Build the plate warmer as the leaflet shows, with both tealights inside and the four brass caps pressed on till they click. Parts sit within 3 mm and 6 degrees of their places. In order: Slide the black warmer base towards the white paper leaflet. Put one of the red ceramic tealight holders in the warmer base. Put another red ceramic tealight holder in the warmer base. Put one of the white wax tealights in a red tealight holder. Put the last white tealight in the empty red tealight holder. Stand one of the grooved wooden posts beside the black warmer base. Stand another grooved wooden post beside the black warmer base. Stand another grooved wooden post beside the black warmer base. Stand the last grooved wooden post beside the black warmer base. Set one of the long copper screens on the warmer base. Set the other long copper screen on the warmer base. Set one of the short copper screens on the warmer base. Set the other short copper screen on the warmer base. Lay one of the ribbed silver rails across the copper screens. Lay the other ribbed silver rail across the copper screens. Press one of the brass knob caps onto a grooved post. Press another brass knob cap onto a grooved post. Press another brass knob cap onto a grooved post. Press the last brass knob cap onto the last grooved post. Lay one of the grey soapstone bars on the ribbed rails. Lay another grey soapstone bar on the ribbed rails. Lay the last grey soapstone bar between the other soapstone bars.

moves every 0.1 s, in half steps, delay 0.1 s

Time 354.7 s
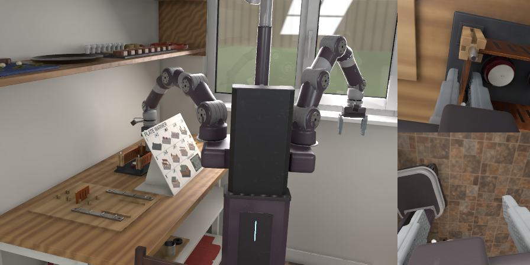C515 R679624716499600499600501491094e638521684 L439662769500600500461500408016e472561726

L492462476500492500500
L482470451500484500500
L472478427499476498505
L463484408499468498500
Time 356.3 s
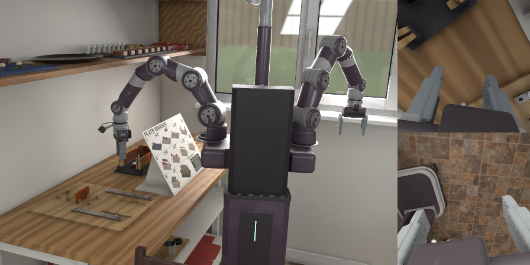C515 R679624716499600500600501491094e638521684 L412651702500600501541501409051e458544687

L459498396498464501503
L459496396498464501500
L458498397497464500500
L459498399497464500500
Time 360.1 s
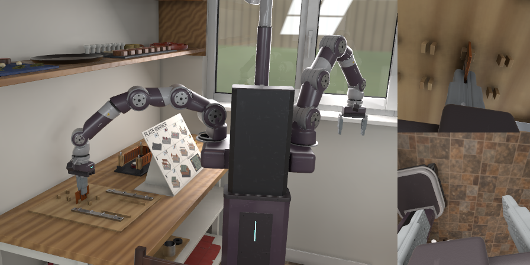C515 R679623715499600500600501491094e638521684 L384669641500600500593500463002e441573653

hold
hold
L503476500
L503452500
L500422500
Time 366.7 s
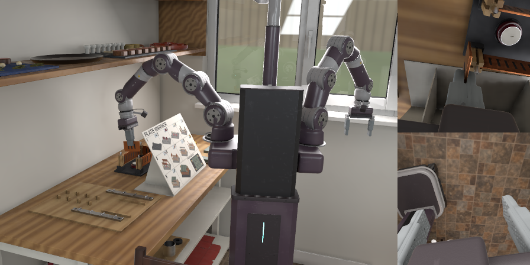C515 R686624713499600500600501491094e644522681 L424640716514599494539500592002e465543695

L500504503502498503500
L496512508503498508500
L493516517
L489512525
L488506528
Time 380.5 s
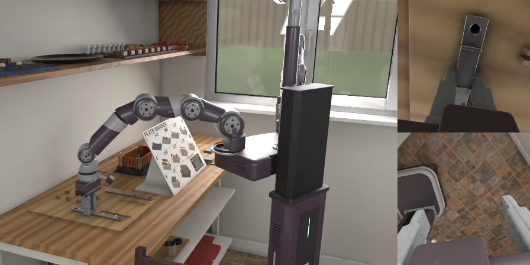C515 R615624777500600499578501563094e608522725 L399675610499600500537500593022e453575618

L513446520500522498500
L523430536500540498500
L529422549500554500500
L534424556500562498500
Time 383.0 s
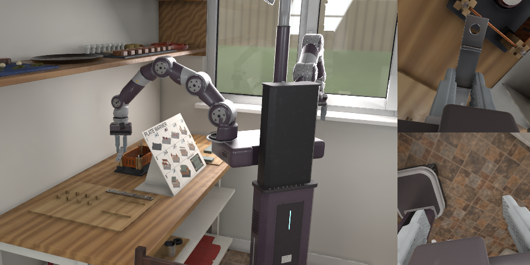C515 R658624781499600499595501532094e631522734 L415646715500600499600500504022e465546690

B523486445
B517489458
B512493473
B505497488
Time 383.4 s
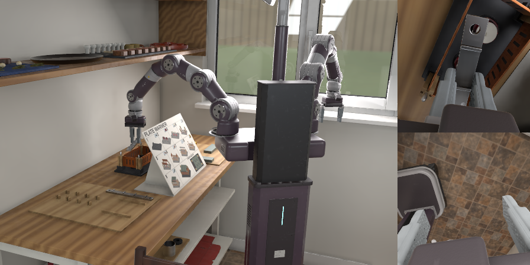C515 R674624778499600499598501519094e643521735 L424646746500600499599500490022e472546719

hold
hold
L499498498
hold
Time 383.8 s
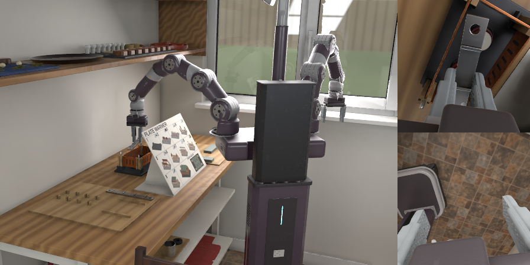C515 R676623777499600499599501516094e645521735 L426646750500600500599500488022e473546723

hold
hold
hold
hold
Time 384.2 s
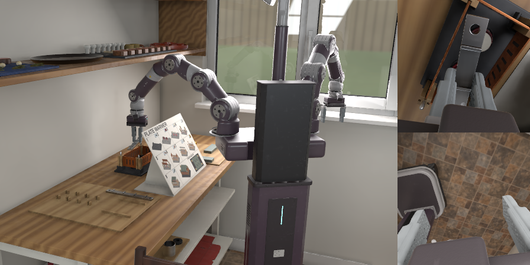C515 R677624778499600499599501517094e645522736 L426646750500600500599500488022e473546723

L494498513500512500500
L485498529500526500500
L479502536502532499500
L479506534503530501500
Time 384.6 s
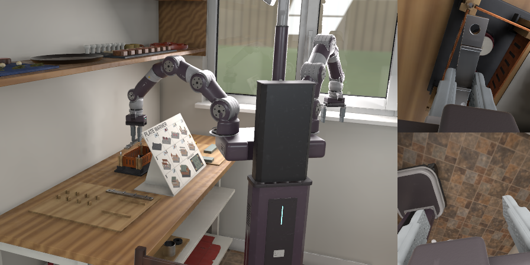C515 R677624777499600499599501517094e645522736 L425646753500600499598500479022e472548725

L486514525503522501500
L492518514501514502500
L500512504
hold
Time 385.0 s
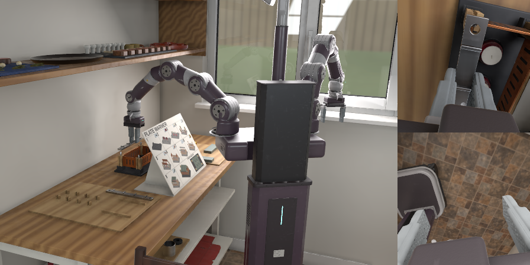C515 R676624777499600499599501517094e645522736 L421649759500600500593500462022e470554727

hold
hold
L502500499
L502504499
L503508501502500499500
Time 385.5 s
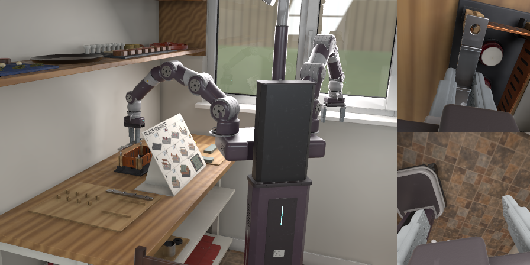C515 R676624777499600499599501517094e645522736 L421649759500600500593500462022e470554728

L503508501
L502508499
L502508499
L502508499
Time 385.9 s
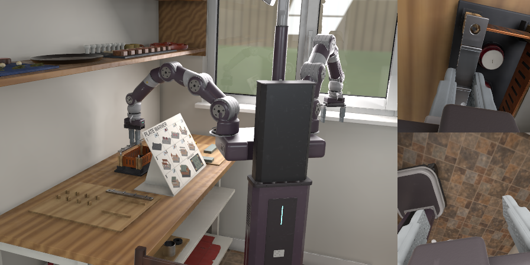C515 R676624777499600499599501517094e645522736 L421652760500600501593500462022e469556728

L502510499
L501510497
L501510497
L501508497
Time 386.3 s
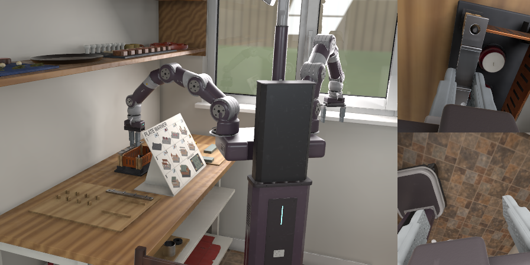C515 R676624777499600499599501517094e645522736 L421654760500600501593500462022e469557729

L502508499
L502506499
hold
hold
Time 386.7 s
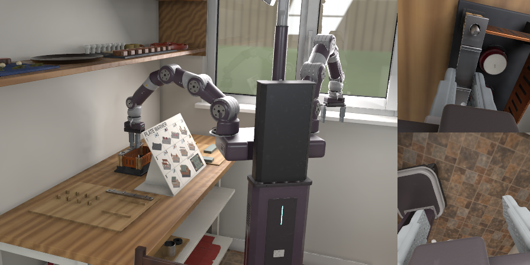C515 R676624777499600499599501517094e645522736 L421656760500600501593500462022e468559729

L503502497500500500510
hold
L502498499
hold
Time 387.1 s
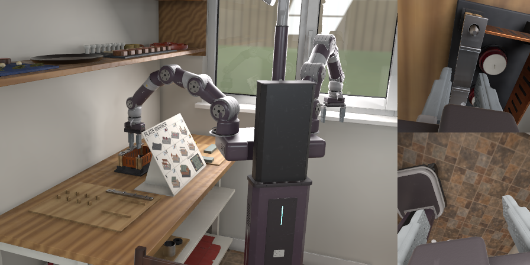C515 R676624777499600499599501517094e645522736 L421657760500600501593500462032e468559729

hold
L501498497
hold
hold
L499486498
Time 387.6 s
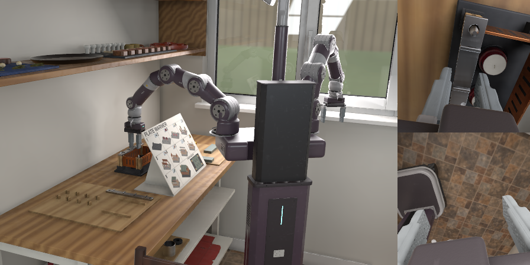C515 R676624777499600499599501517094e645522736 L421657760500600501593500462032e468559729

L499470496
L489460483502492499500
L476458466500484500503
L461462442500474500500
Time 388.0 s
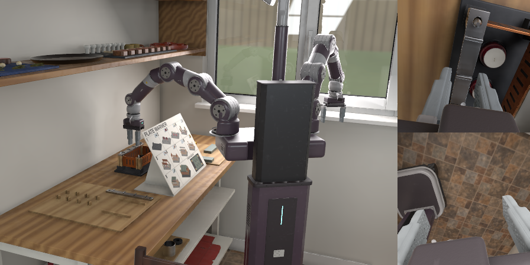C515 R677624777499600499599501517094e645522736 L420651758500600501594500466032e469556727

L449468423500466500500
L447476411500462500503
L450480408500462500506
L456480403501460502500
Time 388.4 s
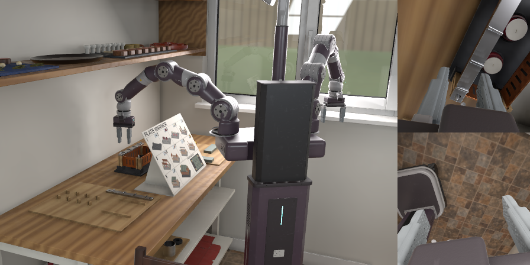C515 R676624777499600499599501517094e645522736 L411645744500600502599500486038e465554719

L460480402500460504504
L468482399500462504500
L476484398499462503504
L488486397500462500500
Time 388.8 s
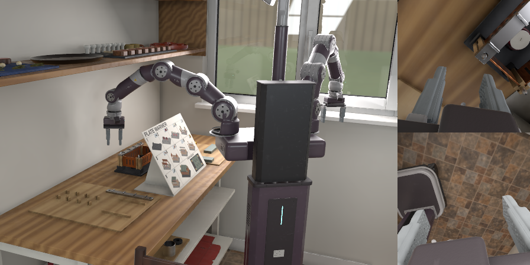C515 R676624777499600499599501517094e645522736 L402642721498600502598502518049e462552707

L497486396499462498503
L506486399499462498500
L512482403499464496503
L521480410499466496500
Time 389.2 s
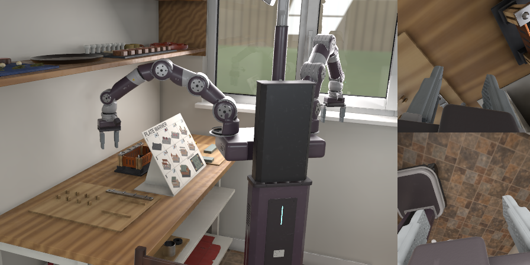C515 R676624777499600499599501517094e645522736 L401639700498600502590501544055e462549696

L527480415499468496500
L536480415499466498500
L543480411497464499500
L553480409497462499500
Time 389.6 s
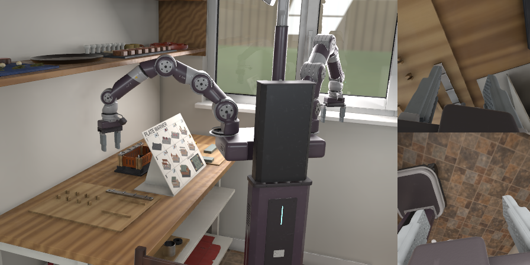C515 R676624777499600499599501517094e645522736 L407635682500600501576499565055e466544687

L558482411499462498500
L565486417500460500500
L568494420499460498500
L563508431499466498500
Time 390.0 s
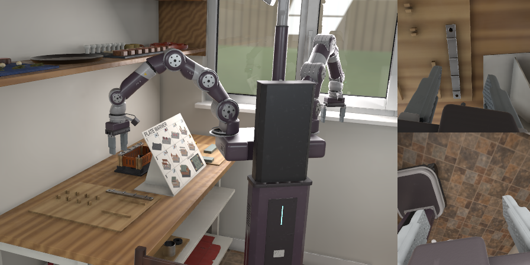C515 R676624777499600499599501517094e645522736 L419632664499600501554499584055e474537678

L556528444499472498500
L540554465497480499500
L523576483497490499500
L509590495
